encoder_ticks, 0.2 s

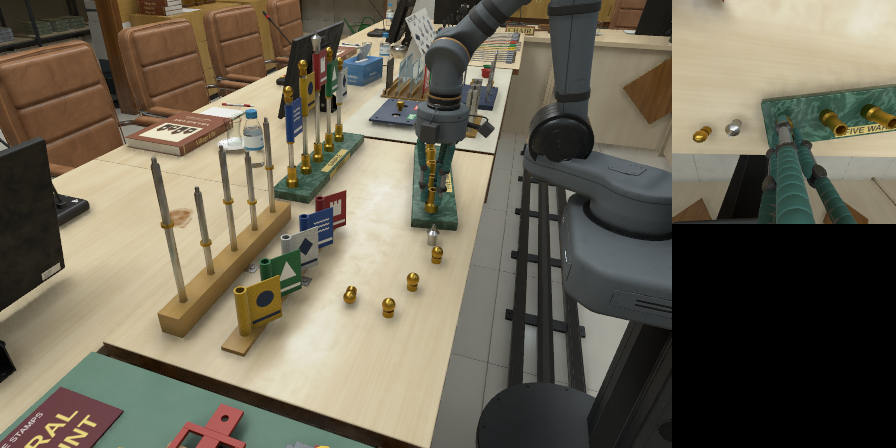R joints 28 -29 1 139 -13 47 -60, 416 -72 64, -1 0 -100, 75 -66 0, 21. Torso joints 631. Base. Camera 293 848 535, 30 -80 -52, -93 -36 0
2370,1717,2064,3624,1905,2582,1367,21,631,0,0,2048

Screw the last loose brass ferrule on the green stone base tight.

2335,1776,2057,3633,1907,2581,1569,15,631,0,0,2048
